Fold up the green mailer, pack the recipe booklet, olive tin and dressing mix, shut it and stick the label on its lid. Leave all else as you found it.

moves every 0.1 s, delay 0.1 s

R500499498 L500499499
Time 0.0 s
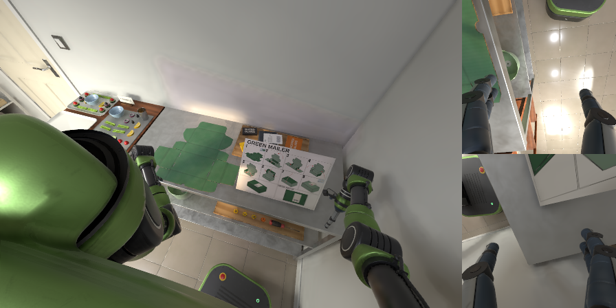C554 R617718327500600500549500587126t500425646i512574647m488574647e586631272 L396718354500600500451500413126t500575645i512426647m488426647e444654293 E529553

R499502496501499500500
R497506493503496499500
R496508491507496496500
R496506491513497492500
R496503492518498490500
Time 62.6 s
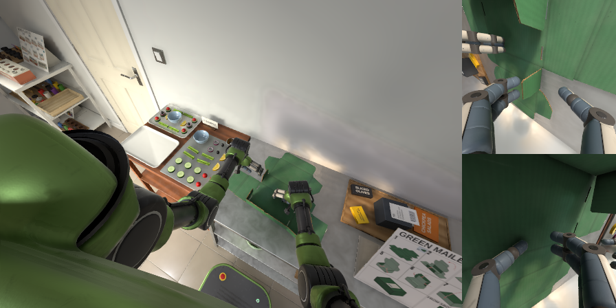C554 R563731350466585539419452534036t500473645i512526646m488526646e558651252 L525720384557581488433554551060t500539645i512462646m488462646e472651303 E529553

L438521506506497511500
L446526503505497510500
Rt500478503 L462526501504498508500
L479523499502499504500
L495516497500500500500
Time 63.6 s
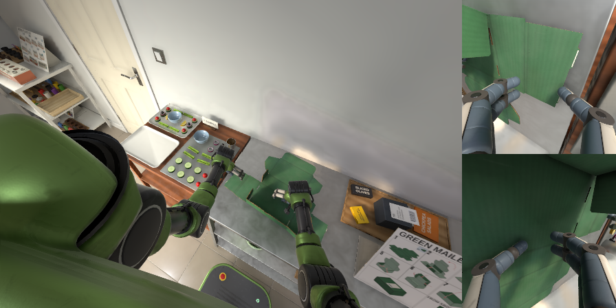C554 R563731350466585539419452534036t500473645i512526646m488526646e558651253 L507731383549587494427545551061t500540646i512462646m488462646e467654298 E529553

L505501496
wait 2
Lt500495499
hold
L502498497t500494499
L503493497t500493500
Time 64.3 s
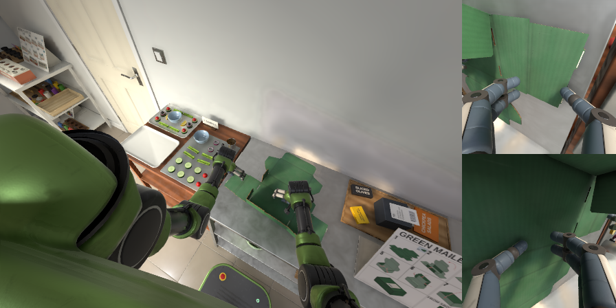C554 R563731350466586539419452534036t500473645i512526646m488526646e559651252 L508730383549587494427545551063t500543645i512462646m488462646e467654298 E529553

L504487496t500492500
L505482495
Rt500479503 L508478493t500490500
L512475490t500489500
L517473487t500488500
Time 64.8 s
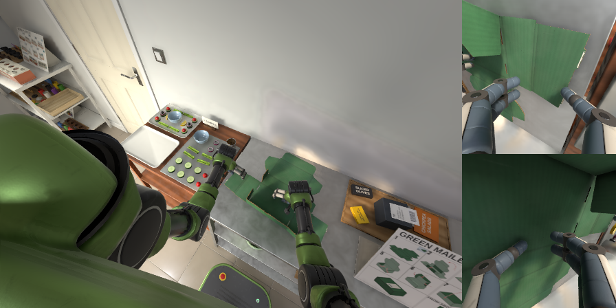C554 R563731350466586539419452534036t500473645i512526646m488526646e559651252 L509724382549587494427544552065t500544645i512462646m488462646e467654295 E529553

L521473484t500487500
L523478482t500486499
L522486483
L510497492t500489499
L495507503
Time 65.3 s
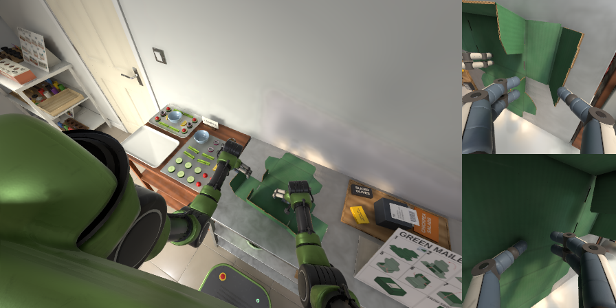C553 R563731351466586539419452534036t500473646i512526646m488526646e559651253 L516714377548587495426544552054t500533645i512462646m488462646e468655292 E529553

L480516515t500498501
L472523521t500502501
L474530520t500504501
L480533515t500505501
L489530508t500507500
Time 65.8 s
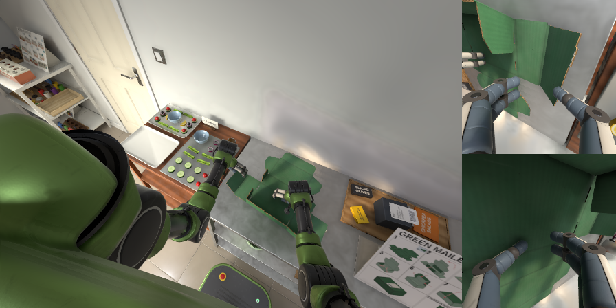C554 R563731350466586539419452534035t500473646i512526646m488526646e559651252 L508722383549587493427546551053t500532645i512462646m488462646e467654297 E529553

L496526501t500506500
L505517495
L512507491
L516495489
L515486489
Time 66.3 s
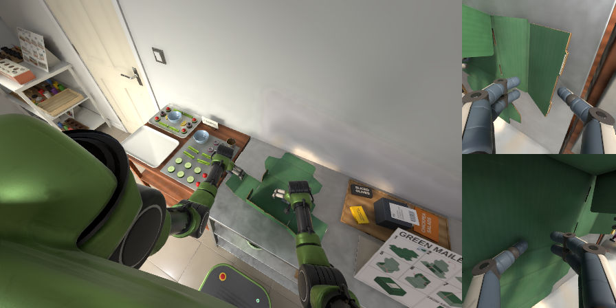C554 R563731350466585539419452534035t500473646i512526646m488526646e558651252 L508730382550587493427546551059t500539645i512462646m488462646e467654297 E529553

Rt500478503 L513477490
L512472490
L516466488
L520463485
L526462481
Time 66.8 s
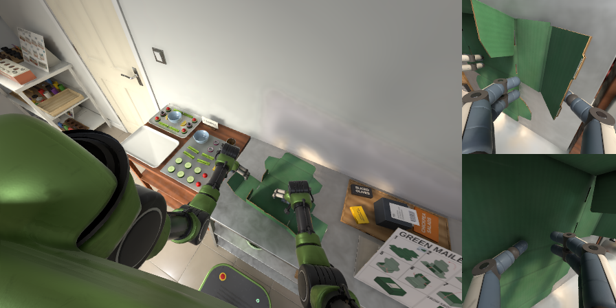C554 R563731350466585539419452534036t500473646i512526646m488526646e558651252 L514719378549587494427545551060t500539645i512462646m488462646e467655293 E529553

L531463477
L535468473
L539475470
L540484469
L539491471
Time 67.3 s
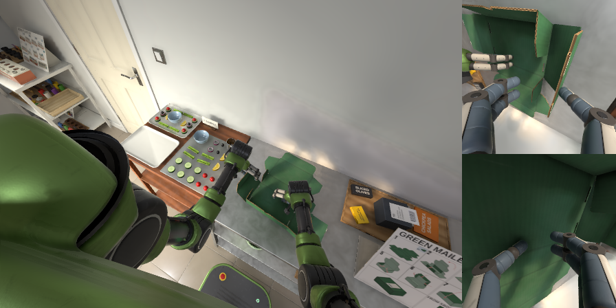C554 R563731350466585539419452534036t500473646i512526646m488526646e558651253 L527706368549587494427545551061t500540645i512462646m488462646e470656288 E529553

L530496478
hold
L495501503
L477503518t500498500
L463509528500500499500
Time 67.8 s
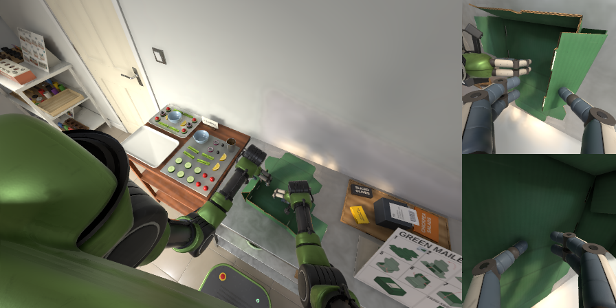C553 R563731350466585539419452534035t500473646i512526646m488526646e558651253 L535704363549587494427545551060t500539645i512462646m488462646e470656288 E529553

Rt500477502 L458514532t500499501
L461521529
L466525526
L466527525
L466524525
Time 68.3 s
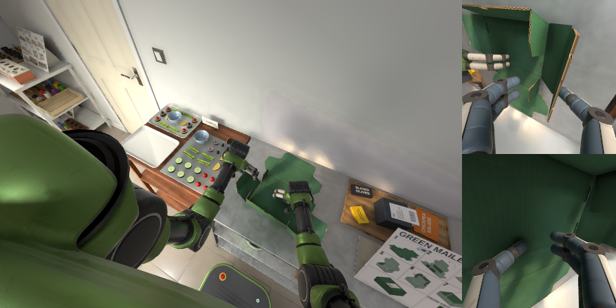C554 R563731350466585539419452534036t500473645i512526646m488526646e559651252 L520711374550586493428546551059t500538646i512462646m488462646e468655291 E529553

L474516519t500501499
L485508511
hold
hold
hold
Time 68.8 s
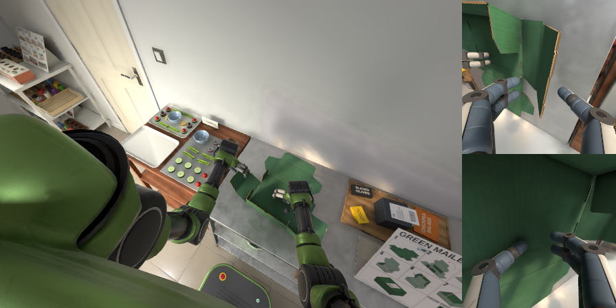C554 R563731350466585539419452534036t500473645i512526646m488526646e558651252 L511716380550586493427546551060t500539645i512462646m488462646e467655294 E529553

Rt500478503
R500500500500500500500
hold
hold
hold
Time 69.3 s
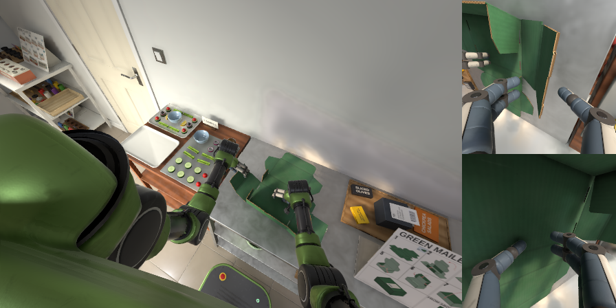C554 R563730351467586539419453534042t500467647i512526646m488526646e558651252 L511716380550586494427546551060t500539645i512462646m488462646e467655293 E529553

Rt500486500
Rt500488500
R501500499500500500500t500489500
Rt500491500 L501500499
Rt500493500
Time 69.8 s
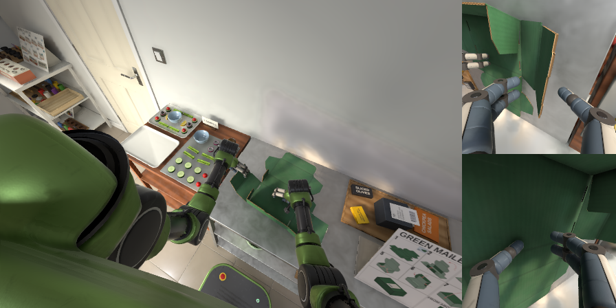C554 R563730351466586539419453534045t500464647i512526646m488526646e558651252 L511716380550586493427546551060t500539645i512462646m488462646e467655293 E529553

Rt500497500
Rt500499500
R500499499t500501499
Rt500503499
R500499499t500505499
Rt500508499
Rt500507499
